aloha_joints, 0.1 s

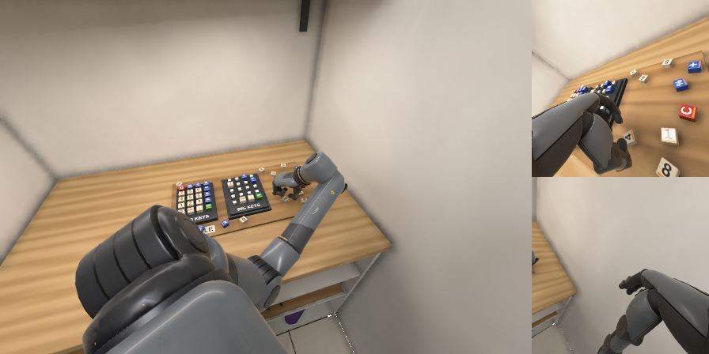R joints 95 68 -53 136 85 -98 89, 450 -55 408, 0 1 -100, 100 -1 0, 96, tips 17 -13 122, 29 106 123, 6 107 125, -18 107 121. L joints 22 -1 16 87 -45 -109 86, 499 419 45, -1 0 -100, 32 -95 0, 14, tips 17 -25 107, 26 -68 109, 6 -43 75, -13 -40 67. Torso joints 666. Base. Head 50 42. Camera 104 64 608, 48 57 -67, 76 -65 0
[0.380, -0.021, 0.273, 1.521, -0.784, -1.906, 1.499, 0.15, 0.017, -0.025, 0.107, 0.026, -0.068, 0.109, 0.006, -0.043, 0.075, -0.013, -0.040, 0.067, 1.655, 1.188, -0.926, 2.370, 1.487, -1.710, 1.549, 1.00, 0.017, -0.013, 0.122, 0.029, 0.106, 0.123, 0.006, 0.107, 0.125, -0.018, 0.107, 0.121, 0.666, 0.000, 0.000, 0.000, 0.868, 0.730]

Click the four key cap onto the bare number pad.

[0.365, -0.028, 0.272, 1.510, -0.782, -1.885, 1.515, 0.14, 0.017, -0.025, 0.107, 0.025, -0.068, 0.109, 0.006, -0.043, 0.075, -0.013, -0.040, 0.066, 1.655, 1.187, -0.926, 2.370, 1.487, -1.711, 1.549, 1.00, 0.017, -0.013, 0.122, 0.029, 0.106, 0.124, 0.006, 0.107, 0.125, -0.018, 0.107, 0.121, 0.666, 0.000, 0.000, 0.000, 0.867, 0.729]
